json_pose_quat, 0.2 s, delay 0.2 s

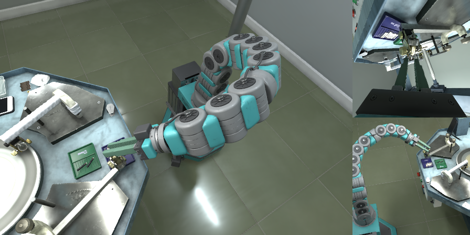R 275 -534 870, -43 -78 -46, 69 -61 39, 16. Camera 516 -500 1354, -44 29 -85, 48 87 5
{"arm": {"position": [0.275, -0.534, 0.870], "rotation": [0.358, 0.816, 0.256, -0.374], "gripper": 0.016}}

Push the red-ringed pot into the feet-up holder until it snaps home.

{"arm": {"position": [0.279, -0.531, 0.874], "rotation": [0.316, 0.802, 0.325, -0.388], "gripper": 0.065}}
